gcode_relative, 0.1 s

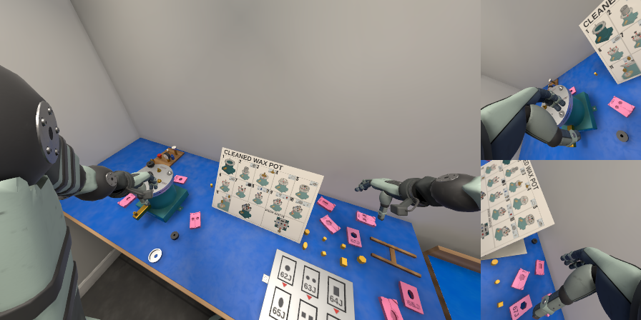R 444 -367 1075, -1 -1 -100, 99 16 -1, 81, tips 13 -10 103, 18 89 104, 3 90 105, -11 90 102. L 416 314 1078, 0 1 -100, -99 -17 0, 48, tips 12 -9 105, 20 -70 105, 5 -70 105, -9 -34 56. Base. Camera 138 2 1501, 74 6 -67, 8 -100 0

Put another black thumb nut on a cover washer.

T2 G91 G1 X0.0 Y0.0 Z0.0 A0.0 B0.0 C0.0 S48.3
M100 (base) 6.1 -10.9 1.6
